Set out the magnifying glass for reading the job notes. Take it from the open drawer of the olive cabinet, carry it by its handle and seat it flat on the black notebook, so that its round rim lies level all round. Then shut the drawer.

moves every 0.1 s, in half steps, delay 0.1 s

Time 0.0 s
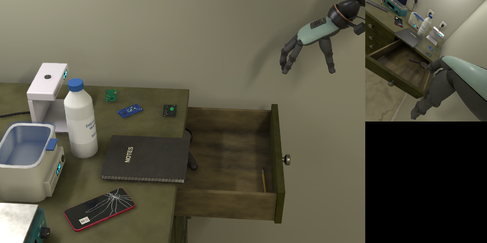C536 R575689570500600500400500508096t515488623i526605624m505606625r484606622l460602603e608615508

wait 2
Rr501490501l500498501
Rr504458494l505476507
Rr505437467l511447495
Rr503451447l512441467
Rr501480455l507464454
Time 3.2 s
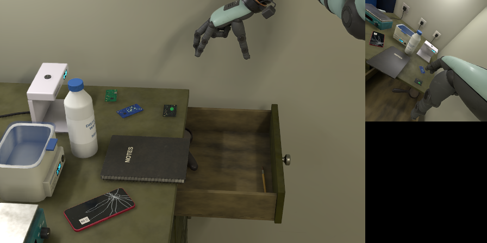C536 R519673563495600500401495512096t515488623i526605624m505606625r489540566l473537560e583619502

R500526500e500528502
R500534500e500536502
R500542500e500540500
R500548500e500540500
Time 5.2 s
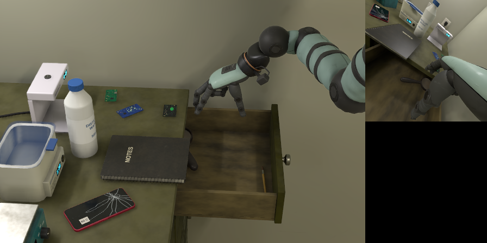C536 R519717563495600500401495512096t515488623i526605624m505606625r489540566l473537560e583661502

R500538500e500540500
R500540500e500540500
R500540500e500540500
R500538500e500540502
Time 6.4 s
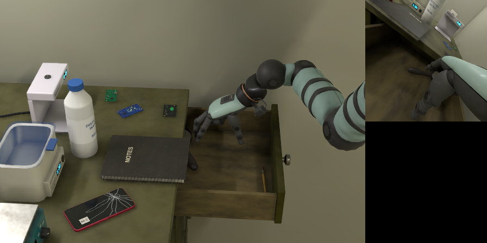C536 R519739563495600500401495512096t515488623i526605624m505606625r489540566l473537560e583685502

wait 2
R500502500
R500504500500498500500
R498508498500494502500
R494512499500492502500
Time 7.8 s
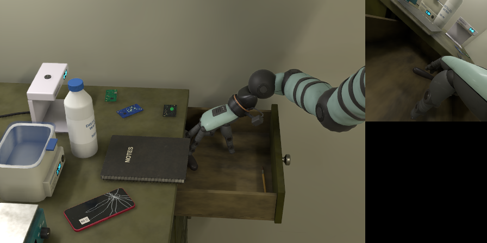C536 R513749563490599499401490490096t515488623i526605624m505606625r489540566l473537560e579678511

R480518502
R484518501500498500500
R489516498
R492512500
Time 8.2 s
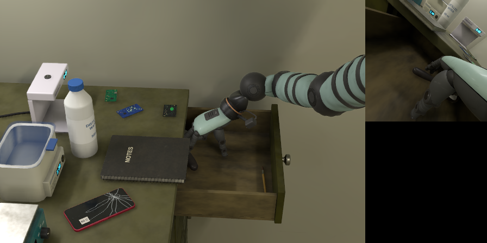C536 R509753563490599498402490484096t515488623i526605624m505606625r489540566l473537560e576672517

R496508501
Rt499503501
Rt498504501
Rt498505502
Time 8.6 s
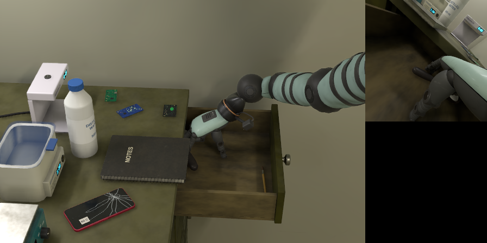C536 R508754563491600498402490484096t517485622i526605624m505606625r489540566l473537560e574671517

R500506498500500500500t498506502i500498501m500498500
R497506496501500494500t498508502i500495501m500495500
R497506496502500489500m500495500
Ri500495500m500495500
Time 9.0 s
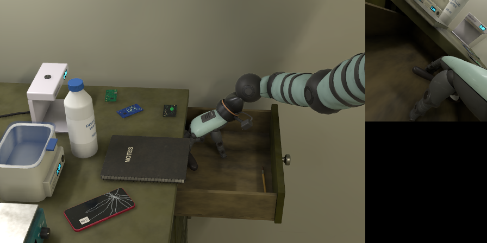C536 R508754563494600499401494485096t516486622i526603625m505604625r489540566l473537560e574672516

Rt500507502i500495500m500495500
R502504500500500500500t500509501i500495500m500494500
Ri500495500
Ri500495500m500494501
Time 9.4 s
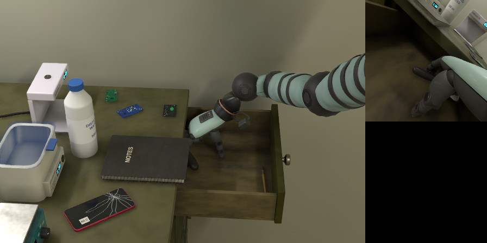C536 R507754563497600500401497485091t515491624i525596626m505599625r489540566l473537560e573673516

R501504496t500509501i500495500m500494501
Rt500509501i500495500
Rt500508501i500495500m500495500
Rt500508501i500495500m500495500
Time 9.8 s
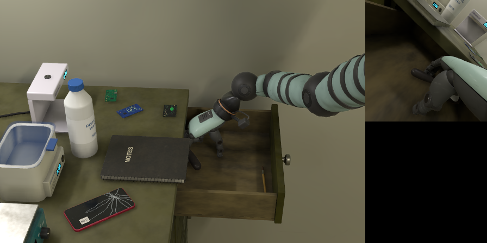C536 R507754563497600500401497484081t515495624i524589625m505594626r489540566l473537560e573673515

Rt500508501i500495500m500495500
Ri500495500m500495500
Ri500495500m500495500
Ri500495500m500495500
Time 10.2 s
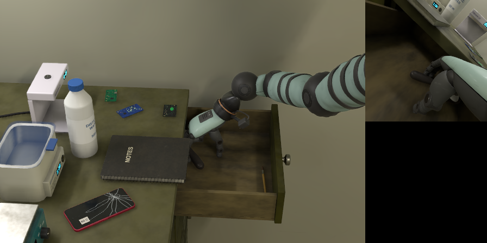C536 R507754563498600500401498485075t514497624i524583625m505589625r489540566l473537560e573673515

Rt501508501i500495500m500495500
Ri500495500m500495500
Rt501503501i500495500m500495500
Ri500495500m500495500
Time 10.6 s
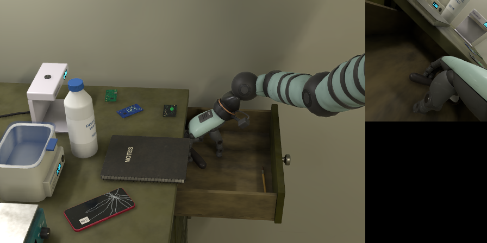C536 R507754564498600500401498485068t515498624i523578625m505584625r489540566l473537560e573673515

Ri500495500m500495500
Rt500502500i499495500m500495500
Rt500501500i499494500m500495500
Ri499494500m500495500
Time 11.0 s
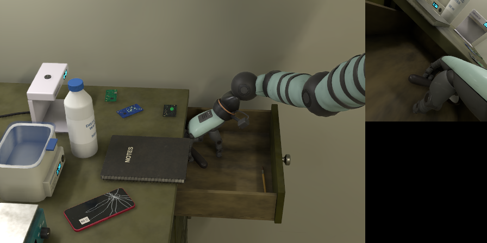C536 R507754563497600500401497484064t515497624i523574626m505578625r489540566l473537560e573673516

Ri499493500m500495500
Ri499492499m500495500
Ri499491499m500495500
Ri499492499m500495500
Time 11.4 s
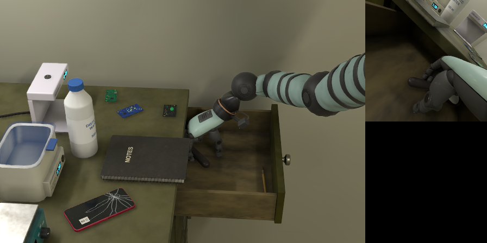C536 R507754563496600500401496484059t514496624i523570626m505571625r489540566l473537560e573673516

Ri499495500m500495500
Ri500495500m500495500
Ri499494500m500495500
Ri499493500m500494500
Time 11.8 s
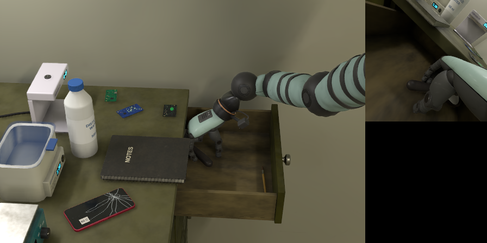C536 R507754563497600500401497484052t514497624i522563626m505565626r489540566l473537560e573673516

Ri499492499m500494499
Ri499491499m500494500
Ri499491499m500495500
Rm500495500
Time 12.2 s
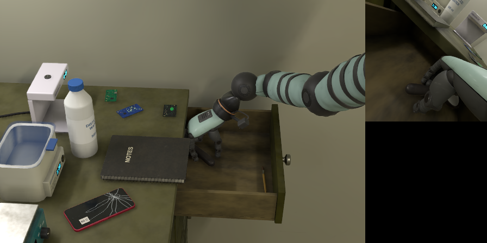C536 R506754563496600500401496484046t515497624i521558627m505558625r489540566l473537560e573672516

Rm500494499
Rt501510501i499491497m500496498
Rt501523500i499485494m500492495r500500497l500500498
Rt502536498i499482492m500488493
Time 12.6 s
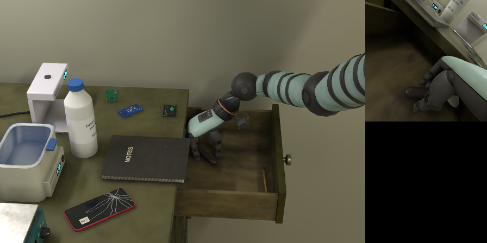C536 R507754563496600499401496484038t515499624i521553626m505552625r489540566l473537560e573672516

Rt501536496i499486494m500489494r500500497l500500497
Rt502535495i499489495m500486494r500500497
Rt503536493i499488494m500482492l500500498
Rt503535494i499489494m500486494r500500498l500500498
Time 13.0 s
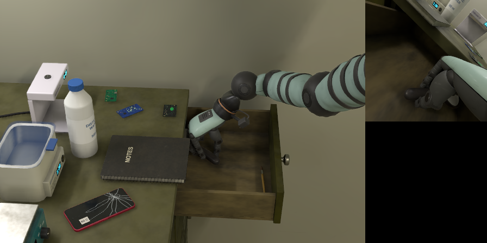C536 R507754563498600500401498484024t514507625i520542623m505549623r489540562l473538556e573673515

R502506498498500502500t501516499i500495498m500493496r500501500l500500499
R504504499498498502500t500500501i500501500m500501499r500500502l500500501
R506502501500498500500t500499500i500501500m500502499r500500502
R509500502500498500500i500501500
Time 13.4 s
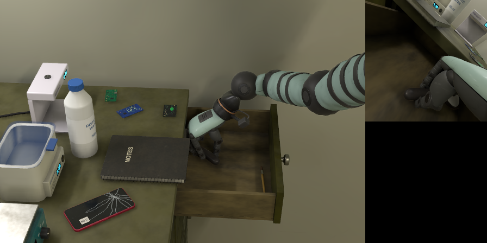C536 R507754563497600500401497483025t514505625i520543623m505549624r489541561l473537555e573672516

R509498502500496500500t501500500i500501501m500501500
R507496505500496498500t501499500i500502501m500502500
R505496505500496498500t501497499i501507501m500508500l500500501
R505498505500496500500t501498500i501514502m500516501r500500502l500500502
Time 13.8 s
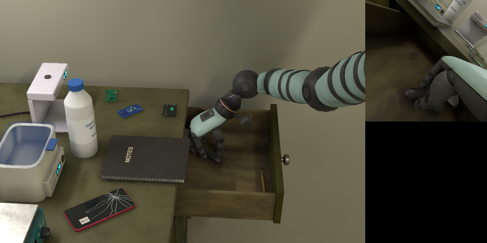C536 R509753564499600500402499481029t514504625i520545624m505551624r489540562l473538556e573670518

R507500505500496498500t500499500i502517502m500518501r500500503l500500502
R507500503500496498500t500503500i501514501m500516501l500500502
R503500504t500505500i501515500r500500502
R503500504500498500500t500505500i501513500
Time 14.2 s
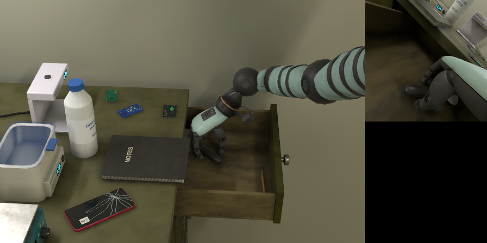C536 R510753565500600500403500477048t515503624i522562626m505571625r489540565l473538559e572667521

R502500502t500504500
Rt500504500
Rt500503500
Rt500503500
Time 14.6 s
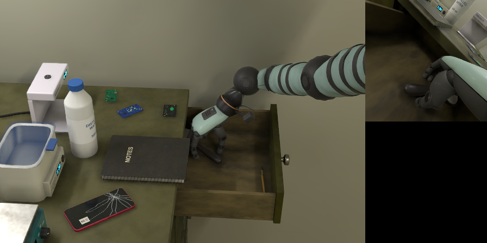C536 R511753565500600500403499477051t515509624i523575626m505575625r489540566l473538559e572666522

Rt500503500
Rt500503500
Rt500503500
R504502501500498500500t500503500
R511502502500494500500t500503500
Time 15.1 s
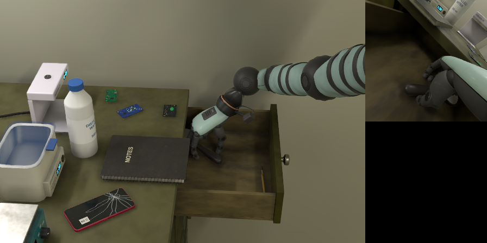C536 R511753565500600500403500476047t515513624i523575626m505575625r489540566l473538559e572666522

R511504502t500503500
R504508501t500503500
R502508498t500503500
Ri500499500m500499500
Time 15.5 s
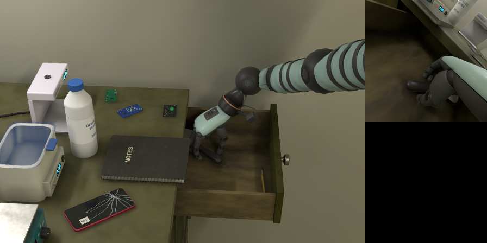C536 R512754566500600500403500474044t515516624i523575625m505575625r489540566l473538559e572663524

Rt500507499i500497499m500497499r500500499l500500499
R502508498500500500500t500511499i500495499m500495499r500500497l500500497
hold
R497506495i500498500m500499500r500500497l500500498
